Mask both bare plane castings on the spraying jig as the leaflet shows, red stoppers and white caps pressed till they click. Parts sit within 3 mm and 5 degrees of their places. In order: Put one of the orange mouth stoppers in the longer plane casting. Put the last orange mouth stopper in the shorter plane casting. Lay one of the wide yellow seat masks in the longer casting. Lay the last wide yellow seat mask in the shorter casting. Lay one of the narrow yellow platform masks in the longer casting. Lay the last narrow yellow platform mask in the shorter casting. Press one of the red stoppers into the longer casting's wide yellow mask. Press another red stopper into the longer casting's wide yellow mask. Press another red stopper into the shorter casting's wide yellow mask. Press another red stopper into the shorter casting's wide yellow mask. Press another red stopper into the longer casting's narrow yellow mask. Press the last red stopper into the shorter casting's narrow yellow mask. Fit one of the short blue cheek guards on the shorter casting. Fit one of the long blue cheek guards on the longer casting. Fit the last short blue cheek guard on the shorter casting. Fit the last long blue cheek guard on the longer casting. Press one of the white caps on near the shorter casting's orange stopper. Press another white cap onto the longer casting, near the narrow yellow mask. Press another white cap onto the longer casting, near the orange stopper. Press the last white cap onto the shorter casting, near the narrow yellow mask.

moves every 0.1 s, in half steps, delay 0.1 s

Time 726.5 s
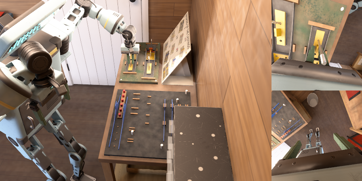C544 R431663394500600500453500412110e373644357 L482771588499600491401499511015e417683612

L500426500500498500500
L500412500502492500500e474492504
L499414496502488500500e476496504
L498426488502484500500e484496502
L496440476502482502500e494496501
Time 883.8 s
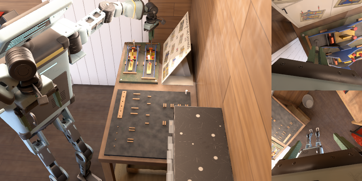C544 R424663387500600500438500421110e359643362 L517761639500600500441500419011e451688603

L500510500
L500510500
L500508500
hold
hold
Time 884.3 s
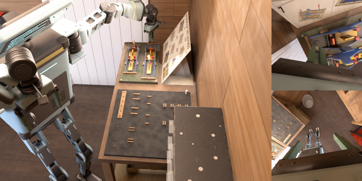C544 R424663387500600500438500421110e359643362 L517763639500600500441500419011e452689603

hold
L500502500
L500506500
L500510500
L500516500
L500518500
L502502502
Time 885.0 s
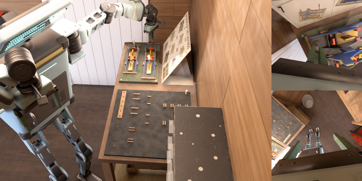C544 R423663387500600500438500421110e359643362 L517764639500600500441500419011e452689603

L502502500
hold
hold
hold
hold
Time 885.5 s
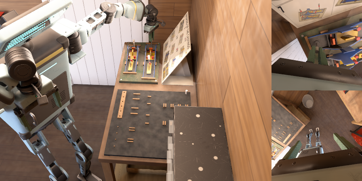C544 R423663387500600500438500421110e359643362 L517764639500600500441500419011e453689603

L500502500
L500500500
L500498498500498500500
hold
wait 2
L500500500500500500511
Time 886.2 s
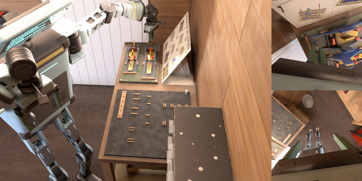C544 R424663388500600500438500421110e359643362 L517764639500600500441500419011e452689603

hold
hold
L500500500
L500498500
L500494500
L500486500
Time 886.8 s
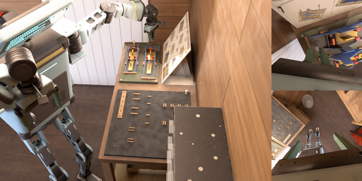C544 R424663387500600500438500421110e359643362 L517764639500600500441500419022e452689603

L500478498
L499460492
L497442482
L493440456500504500500
L490446431500506502503e456484519
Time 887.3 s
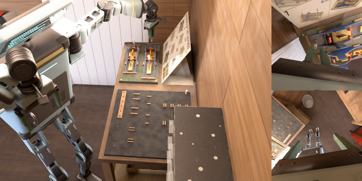C544 R424663387500600500438500421110e359643362 L517755637500600500441500419022e449686605

L489456411500510502500
L489466399498514500500
L486474391498518500500
L485480389498520500500e479494505
L485484389498522502500e490498501
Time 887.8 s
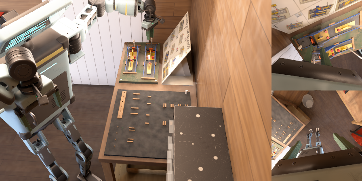C544 R424663387500600500438500421110e359643362 L514743613500600501433501426025e438681609

L485486389498522502500
L485488389498522500500
L485492387498522500500e512504498
L485492387498524500500e523508494
L487492389498524502500e531506491
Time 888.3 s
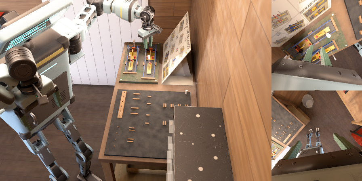C544 R423663387500600500438500421110e359643362 L510740583500600501419501441025e437680609

L491494388500522502500e544506485
L495492387500522500500e554508480
L501490389498522500500e563508472
L510492391498522500500e572512465
L521492398500522502500
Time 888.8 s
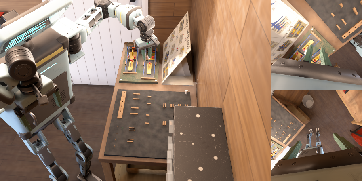C544 R424663387500600500438500421110e359643362 L508737553500600501409500460025e450682604

L534490406500522500500
L550496416500520500500
L564496430498520500500
L579496448498520500500
L590498468500520500500
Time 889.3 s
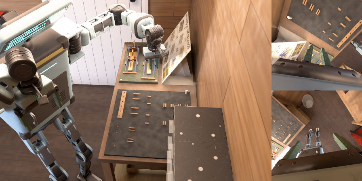C544 R424663387500600500438500421110e359643362 L519736529499600501402499479025e472686589

L601504483500522498500
L608510492500522498500
L607524500500522498500e544506433
L601540501500520498500
L587560501500518498500
